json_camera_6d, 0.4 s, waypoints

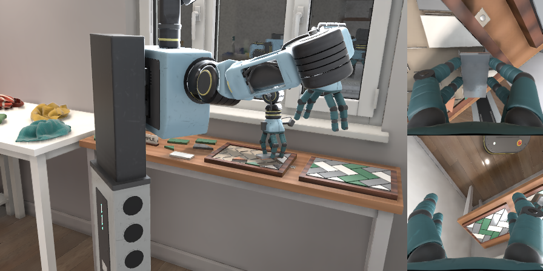R 316 -42 996, -3 96 28, -53 -26 81, 112, tips 19 -66 131, 19 66 131, -19 66 131, -19 -66 131. L 263 68 1384, 2 99 13, 33 12 -94, 39, tips 19 28 131, 19 -28 131, -19 -28 131, -19 28 131. Base. Camera 506, 3 -96 -28
{"right": {"position": [0.316, -0.042, 0.996], "rotation": [-0.848, 0.124, -0.516, -0.529, -0.255, 0.809], "gripper": 0.112, "thumb": [0.019, -0.066, 0.131], "index": [0.019, 0.066, 0.131], "middle": [-0.019, 0.066, 0.131], "ring": [-0.019, -0.066, 0.131]}, "left": {"position": [0.263, 0.068, 1.384], "rotation": [0.944, -0.067, 0.322, 0.328, 0.118, -0.937], "gripper": 0.039, "thumb": [0.019, 0.028, 0.131], "index": [0.019, -0.028, 0.131], "middle": [-0.019, -0.028, 0.131], "ring": [-0.019, 0.028, 0.131]}, "base": [0.000, 0.000, 0.000]}

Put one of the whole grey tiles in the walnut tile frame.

{"right": {"position": [0.316, -0.042, 0.996], "rotation": [-0.848, 0.124, -0.516, -0.529, -0.255, 0.809], "gripper": 0.112, "thumb": [0.019, -0.066, 0.131], "index": [0.019, 0.066, 0.131], "middle": [-0.019, 0.066, 0.131], "ring": [-0.019, -0.066, 0.131]}, "left": {"position": [0.263, 0.081, 1.388], "rotation": [0.945, -0.072, 0.320, 0.327, 0.124, -0.937], "gripper": 0.024, "thumb": [0.019, 0.019, 0.129], "index": [0.019, -0.015, 0.128], "middle": [-0.019, -0.014, 0.127], "ring": [-0.019, 0.014, 0.128]}, "base": [0.000, 0.000, 0.000]}
